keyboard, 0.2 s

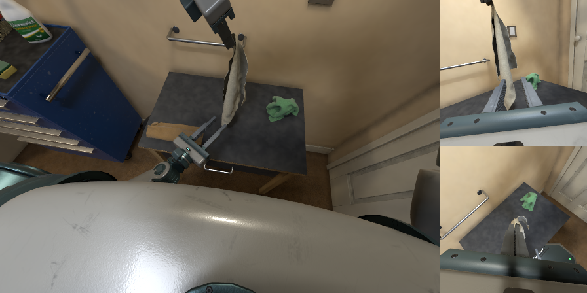R 21 275 431, 35 86 36, 47 17 -87, 2. L -5 518 327, 66 1 76, 76 1 -66, 40. Base. Camera 1470, 0 91 41, 100 0 0

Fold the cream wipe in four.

R> z2
